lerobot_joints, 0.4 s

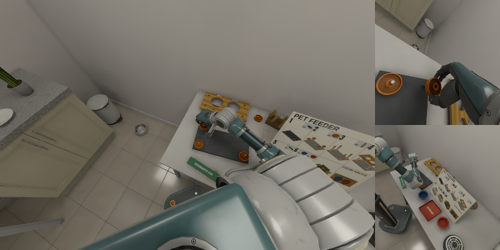R joints -11 43 -8 119 32 -58 -7, 432 -247 91, 9 -17 -98, 87 49 -1, 46, tips 15 14 124, 24 76 125, 6 75 125, -10 42 56, -22 42 51. Torso joints 840. Base. Camera 115 -28 725, 47 -17 -86, -35 -94 0
{"j1.pos": -10.9, "j2.pos": 42.9, "j3.pos": -7.8, "j4.pos": 118.5, "j5.pos": 32.4, "j6.pos": -58.2, "j7.pos": -6.8, "grip.pos": 48, "thumb_x.pos": 15.0, "thumb_y.pos": 14.4, "thumb_z.pos": 124.4, "index_x.pos": 23.8, "index_y.pos": 75.7, "index_z.pos": 125.3, "middle_x.pos": 6.1, "middle_y.pos": 74.6, "middle_z.pos": 125.2, "ring_x.pos": -9.7, "ring_y.pos": 42.3, "ring_z.pos": 55.9, "little_x.pos": -21.8, "little_y.pos": 41.6, "little_z.pos": 50.6, "t1.pos": 840.3, "forward.pos": 0.0, "left.pos": 0.0, "turn_left.pos": 0.0}

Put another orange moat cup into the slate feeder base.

{"j1.pos": -10.4, "j2.pos": 42.3, "j3.pos": -9.2, "j4.pos": 116.8, "j5.pos": 32.3, "j6.pos": -56.6, "j7.pos": -8.3, "grip.pos": 32, "thumb_x.pos": 16.4, "thumb_y.pos": 34.2, "thumb_z.pos": 121.3, "index_x.pos": 22.8, "index_y.pos": 65.1, "index_z.pos": 123.3, "middle_x.pos": 5.6, "middle_y.pos": 65.2, "middle_z.pos": 122.2, "ring_x.pos": -9.9, "ring_y.pos": 42.1, "ring_z.pos": 56.4, "little_x.pos": -21.1, "little_y.pos": 40.9, "little_z.pos": 51.2, "t1.pos": 840.3, "forward.pos": -0.1, "left.pos": -0.1, "turn_left.pos": 0.0}
